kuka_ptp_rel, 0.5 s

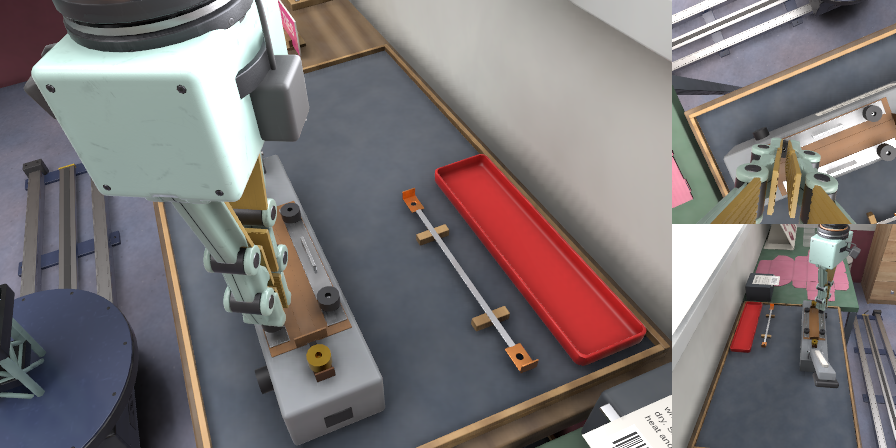R joints 44 42 110 0 28 166, 557 -507 899, 0 0 -100, 50 87 0, 6. Torso joints 150. Camera 562 -781 1245, 16 67 -72, 94 -34 -11

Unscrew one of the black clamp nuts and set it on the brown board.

PTP_REL {A1 -0.01, A2 0.48, A3 0.20, A4 0.00, A5 -0.69, A6 0.01}
GRIP(8.2)
